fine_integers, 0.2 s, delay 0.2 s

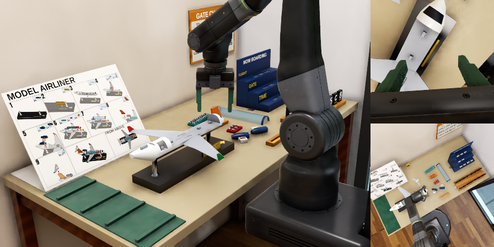R 416 -90 167, 6 -4 -100, -81 -59 -3, 82. Base. Camera -334 923 596, 61 -71 -36, -77 -64 -4
41624,-8996,16683,27940,-14196,1144,8194,0,0,0

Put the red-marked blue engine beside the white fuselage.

42330,-19183,15594,28628,-11431,2410,8194,-2,-3,-1
